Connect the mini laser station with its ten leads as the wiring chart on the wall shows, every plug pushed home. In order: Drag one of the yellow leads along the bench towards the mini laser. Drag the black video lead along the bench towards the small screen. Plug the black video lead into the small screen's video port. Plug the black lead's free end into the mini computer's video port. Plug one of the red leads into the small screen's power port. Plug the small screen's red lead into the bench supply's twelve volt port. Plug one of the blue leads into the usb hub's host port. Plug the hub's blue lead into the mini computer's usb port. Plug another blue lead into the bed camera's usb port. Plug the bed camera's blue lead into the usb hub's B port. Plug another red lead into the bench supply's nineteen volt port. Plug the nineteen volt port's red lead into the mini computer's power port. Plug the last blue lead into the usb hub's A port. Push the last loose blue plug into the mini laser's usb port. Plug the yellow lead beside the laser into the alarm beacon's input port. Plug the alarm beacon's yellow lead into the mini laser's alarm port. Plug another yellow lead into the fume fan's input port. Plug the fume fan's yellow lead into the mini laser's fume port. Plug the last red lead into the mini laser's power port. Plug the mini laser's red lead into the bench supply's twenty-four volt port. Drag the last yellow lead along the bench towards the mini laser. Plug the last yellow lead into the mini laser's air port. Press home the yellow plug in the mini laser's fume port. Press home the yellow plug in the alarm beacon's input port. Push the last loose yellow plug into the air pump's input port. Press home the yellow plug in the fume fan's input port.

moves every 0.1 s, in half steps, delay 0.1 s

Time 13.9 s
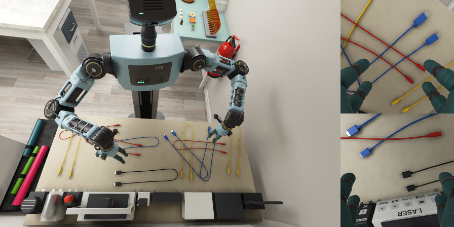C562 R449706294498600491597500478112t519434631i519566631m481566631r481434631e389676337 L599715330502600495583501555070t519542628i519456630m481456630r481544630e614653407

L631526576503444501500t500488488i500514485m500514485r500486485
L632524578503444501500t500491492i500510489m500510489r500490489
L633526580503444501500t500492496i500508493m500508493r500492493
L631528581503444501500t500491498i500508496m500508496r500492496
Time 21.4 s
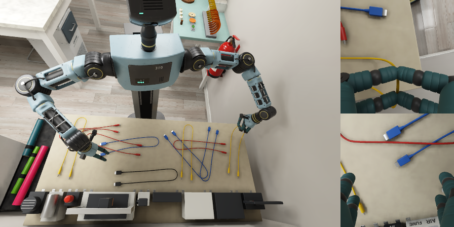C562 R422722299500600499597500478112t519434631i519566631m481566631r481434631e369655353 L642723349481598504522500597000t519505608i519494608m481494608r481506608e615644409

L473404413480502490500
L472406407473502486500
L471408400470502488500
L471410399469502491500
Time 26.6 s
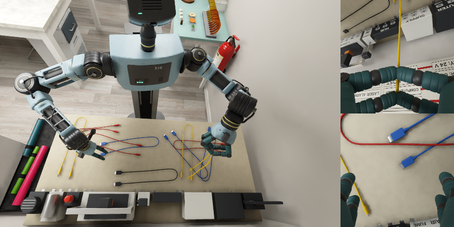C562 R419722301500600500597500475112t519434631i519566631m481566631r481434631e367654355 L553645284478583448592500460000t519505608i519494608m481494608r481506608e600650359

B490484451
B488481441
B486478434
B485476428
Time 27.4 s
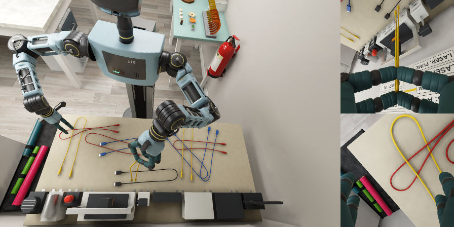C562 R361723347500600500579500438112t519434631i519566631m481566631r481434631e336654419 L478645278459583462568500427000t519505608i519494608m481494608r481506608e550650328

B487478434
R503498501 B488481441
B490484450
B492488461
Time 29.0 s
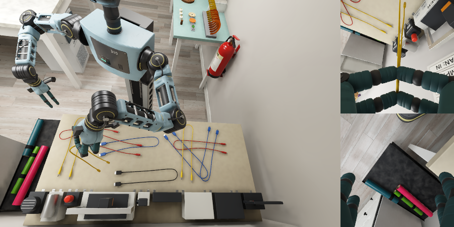C562 R340723382500600500563500422112t519434631i519566631m481566631r481434631e331655458 L437645288451583472549500413000t519505608i519494608m481494608r481506608e519650319

hold
hold
hold
hold
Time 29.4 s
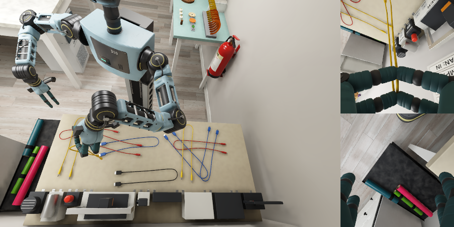C562 R340722382500600500563500422112t519434631i519566631m481566631r481434631e331655458 L437644288451583472549500413000t519505608i519494608m481494608r481506608e519650320

Le504492500
Le519476502
Le529462504
Le534454506
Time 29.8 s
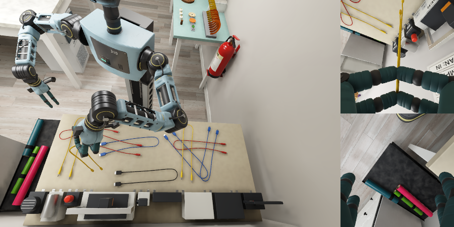C562 R340722382500600500563500422112t519434631i519566631m481566631r481434631e331654458 L437645288451583472549500413000t519505608i519494608m481494608r481506608e520649320

L502500499e527462505
L499500494498500501500
L496504487
L492508479
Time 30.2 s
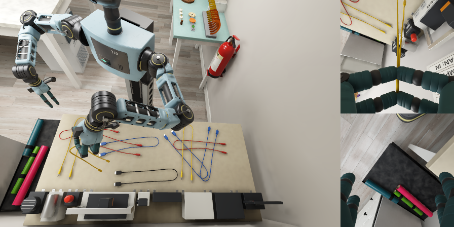C562 R340722382500600500563500422112t519434631i519566631m481566631r481434631e331655458 L437645287451583471550499413000t519505608i519494608m481494608r481506608e525642320

L489518477
L488526475
L485536478501500497500
L480544483503500496500
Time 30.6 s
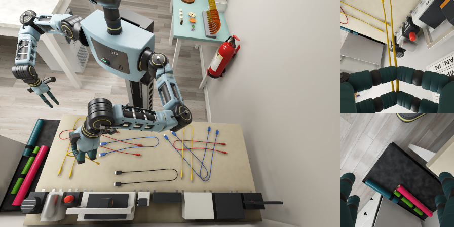C562 R340722382500600500563500422112t519434631i519566631m481566631r481434631e331655458 L434648283451583472549499413000t519505608i519494608m481494608r481506608e523643320

L477552489507500492500
L473560495511500486500
L469568504514500482500
L464576513515502480500e449510491
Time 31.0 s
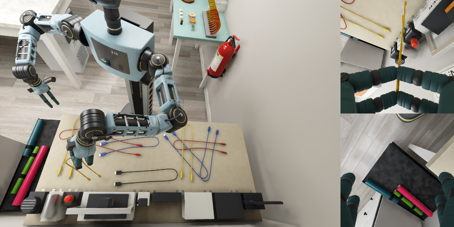C562 R340722382500600500563500422112t519434631i519566631m481566631r481434631e331655458 L430658281457587476549501413000t519505608i519494608m481494608r481506608e518645319

L460582524518502478500e447506492
L459588535519502475500e441506493
L459592549521500474500
L459594562520502472500
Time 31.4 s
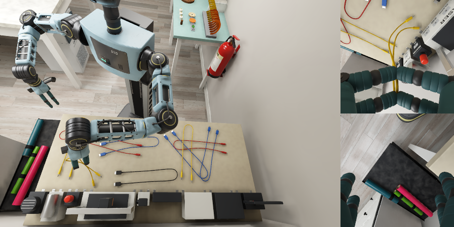C562 R340723382500600500563500422112t519434631i519566631m481566631r481434631e331655458 L422675286471595488549504413000t519505608i519494608m481494608r481506608e507647317

L456594575520502472500
L456594584517502472500
L454590589515500472500
L454590592515500472500
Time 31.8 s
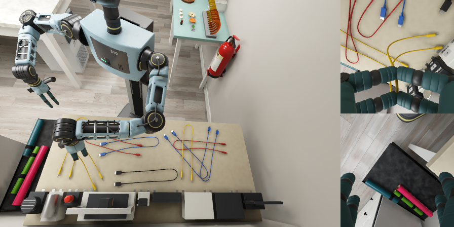C562 R339723382500600500563500422112t519434631i519566631m481566631r481434631e331655458 L415690298486599499549506413000t519505608i519494608m481494608r481506608e497651317

L452590593513500471500
L452590593513500471500
L451590591510500471500
L451590591507500470500
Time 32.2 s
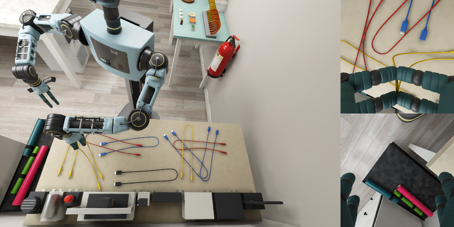C562 R339723382500600500563500422112t519434631i519566631m481566631r481434631e331655458 L405709316506599508550504413000t519505608i519494608m481494608r481506608e478658323

L454592587504500476500
L456592584
L461590579
L464584573
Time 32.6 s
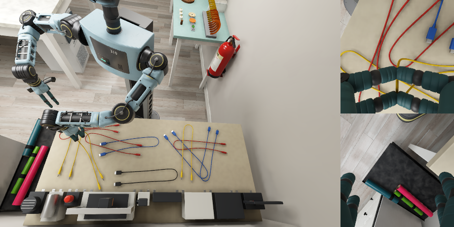C562 R339723382500600500563500422112t519434631i519566631m481566631r481434631e331655458 L398723329518598510550500413000t519505608i519494608m481494608r481506608e466662331

L469576564
L472570556
L475562548
L480554541
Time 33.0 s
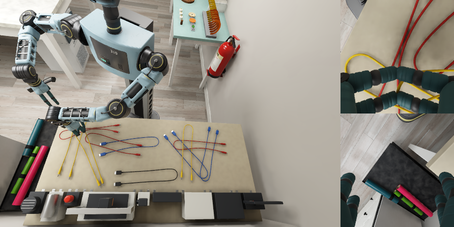C562 R339723382500600500563500422112t519434631i519566631m481566631r481434631e331655458 L392737340518598510550500413000t519505608i519494608m481494608r481506608e458668340

L484544532
L488538526
L492530520e478498528
L495520513e480496519
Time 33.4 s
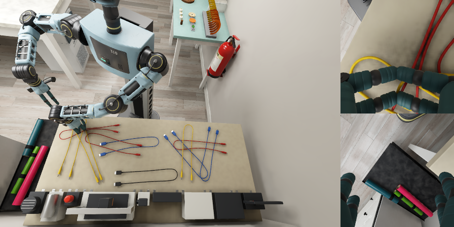C562 R339723382500600500563500422112t519434631i519566631m481566631r481434631e331655458 L389745346517598510550500413000t519505608i519494608m481494608r481506608e453671347

L498510505e487492511
Le493496504
L503500501
hold
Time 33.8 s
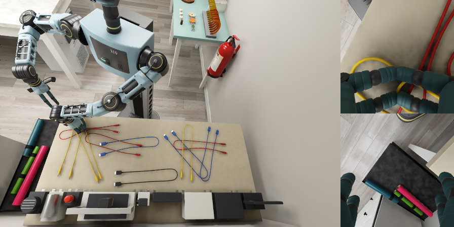C562 R339723382500600500563500422112t519434631i519566631m481566631r481434631e331655458 L388747347517598510550500413000t519505608i519494608m481494608r481506608e451670349

hold
Lt500494495
Lt500499497i500505495m500505495r500495495
Lt500508500i500494499m500494499r500506499
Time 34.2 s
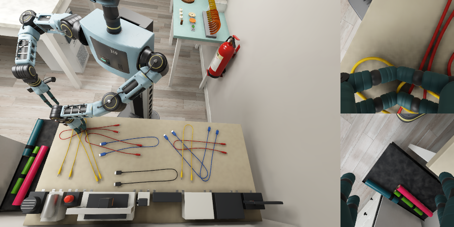C562 R339723382500600500563500422112t519434631i519566631m481566631r481434631e331655458 L388747347517598510550500413000t519505608i519494608m481494608r481506608e451670349

Lt500513501i500487501m500487501r500513501
Lt500512501m500487501r500513501
Lt500508501
hold
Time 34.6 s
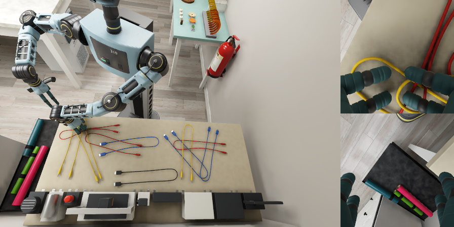C562 R339723382500600500563500422112t519434631i519566631m481566631r481434631e331655458 L388747347517598510550500413017t519517609i519484609m481484609r481516609e451670349

Li500498500
L504490500
L503460501
L504424500500498500500
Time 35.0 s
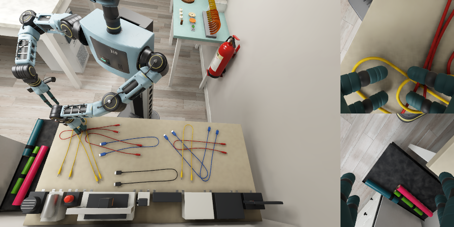C562 R339723382500600500563500422112t519434631i519566631m481566631r481434631e331655458 L388747347517598510550500413022t519519609i519481609m481481609r481519609e452670349

L513390496498490501500
L532380489498482501500
L570400470499476503500
L603434452499474503500
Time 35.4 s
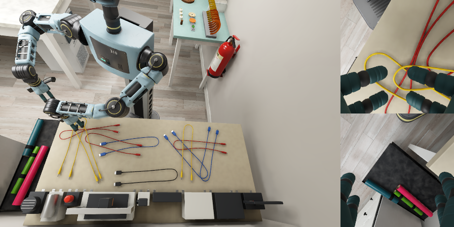C562 R339723382500600500563500422112t519434631i519566631m481566631r481434631e331655458 L390729346515598510556500417022t519519609i519481609m481481609r481519609e457666340

L628468439499474503500e631502423
L637490435498474501500
L640500436498474501500
L640504436498472501500
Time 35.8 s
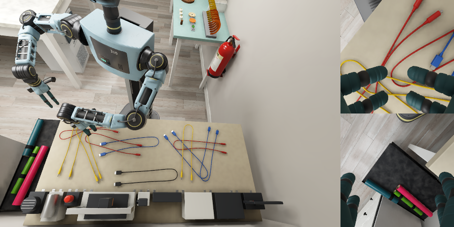C562 R340722382500600500563500422112t519434631i519566631m481566631r481434631e331655458 L412723335510599510568500427022t519519609i519481609m481481609r481519609e479666326

L640504436498472501500
L641504433498474501500
L641504433497474499500
L641504433497474499500
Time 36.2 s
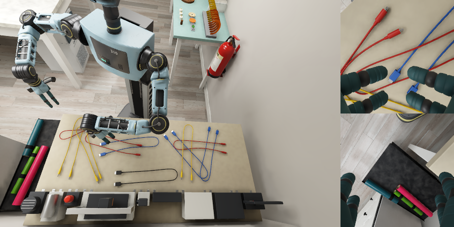C562 R339723382500600500563500422112t519434631i519566631m481566631r481434631e331654458 L435724324507599510579501439022t519519609i519481609m481481609r481519609e505666322

L640504436497474499500
L640504436496474502500e620462532
L640504436496472502500e612456539
L639504434496472500500
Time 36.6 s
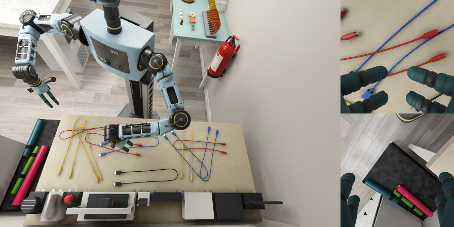C562 R340722382500600500563500422112t519434631i519566631m481566631r481434631e331654458 L460724312504600508588500452022t519519609i519481609m481481609r481519609e528661326

L637504435496474500500
L637504435496474500500
L638504437496474500500
L637502435496474500500
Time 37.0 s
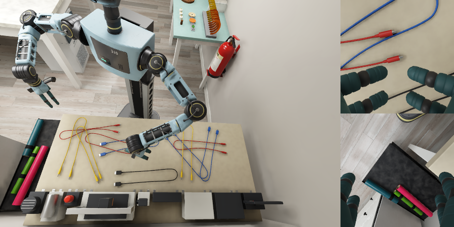C562 R340722382500600500563500422112t519434631i519566631m481566631r481434631e331655458 L484725301502600507594500467022t519519609i519481609m481481609r481519609e545653334

L636502436496474500500
L636502436494474501500
L636502436493474499500
L636502436493474499500
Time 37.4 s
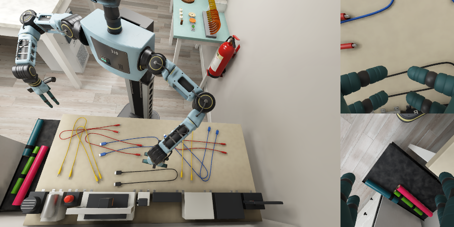C562 R340722382500600500563500422112t519434631i519566631m481566631r481434631e331655458 L508726289500600504598501483022t519519609i519481609m481481609r481519609e554648342

L634504437495474498500
L629504441495474498500
L611502448495478498500
L587500460495482498500
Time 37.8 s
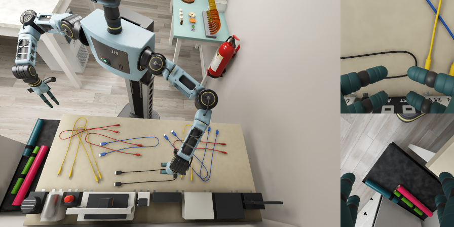C562 R340722382500600500563500422112t519434631i519566631m481566631r481434631e331655458 L531727278500600502600500498022t519519609i519481609m481481609r481519609e556645344

L551500477
hold
hold
L499498503
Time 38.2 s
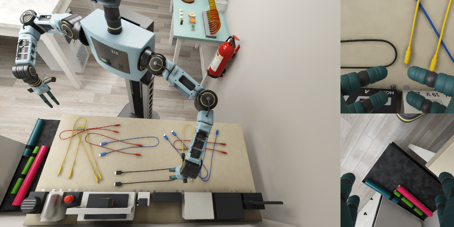C562 R340722382500600500563500422112t519434631i519566631m481566631r481434631e331655458 L540727274500600500600500504022t519519609i519481609m481481609r481519609e556646344

hold
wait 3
L496500502
hold
hold
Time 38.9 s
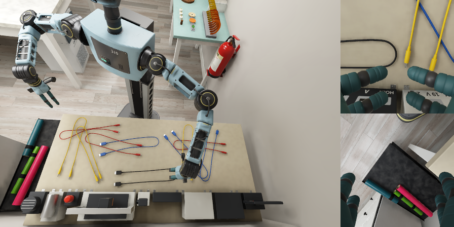C562 R340722382500600500563500422112t519434631i519566631m481566631r481434631e331655458 L540727274500600500600500504022t519519609i519481609m481481609r481519609e556646344

hold
L500502504503500501500t500499500i500501500m500501500r500499500
L499524516512500501500t500495500i500505500m500505500r500495500
L496552529523498502500
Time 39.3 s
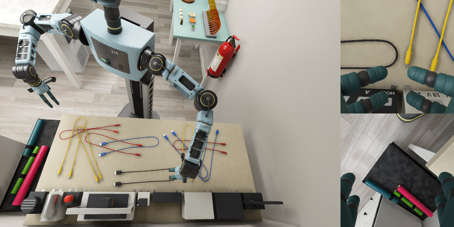C562 R340722382500600500563500422112t519434631i519566631m481566631r481434631e331655458 L539727274500600501600500504021t519519609i519481609m481481609r481519609e556646344

L495578536530498501500t500495500i500505500m500505500r500495500
L494590534530500501500t500499499i500502499m500502499r500498499e454548465
L496586524521500501500t500496498i500506497m500506497r500494497e456544468
L497570512t500499499i500503498m500502499r500498499
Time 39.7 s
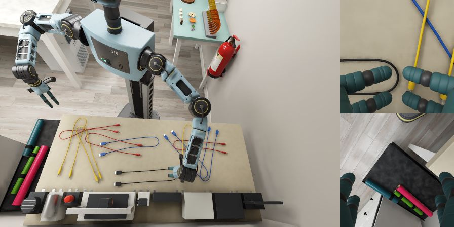C562 R340722382500600500563500422112t519434631i519566631m481566631r481434631e331655458 L538743280499598519600501505010t519513608i519487608m481487608r481513608e548655338

L499542507t500496498i500506497m500505497r500495497
L500518504t500501502i500498502m500498502r500502502
Lm500498502r500502502
L501500502t500502502
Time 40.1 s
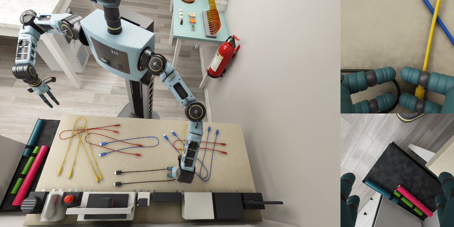C562 R340722382500600500563500422112t519434631i519566631m481566631r481434631e331655458 L538748281499598520600500505007t519512609i519489608m481488608r481511607e546657336

Li500498501r500503503
hold
hold
Lr500503503
